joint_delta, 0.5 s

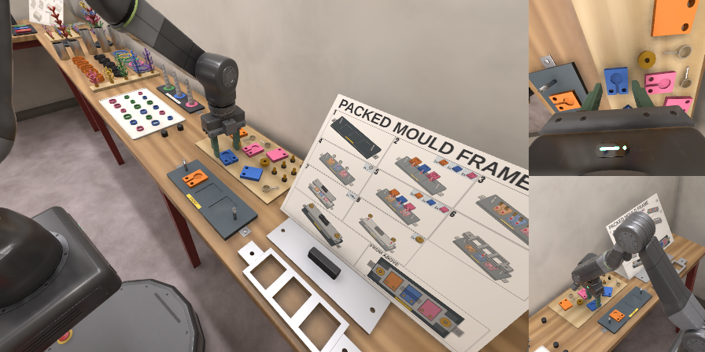R joints -3 46 87 0 47 -71, 566 -42 45, 0 0 -100, 96 -28 0, 54. Torso joints 437. Camera 193 -479 482, 57 44 -69, 63 -78 2

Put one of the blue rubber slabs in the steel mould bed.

R500520503500477500460
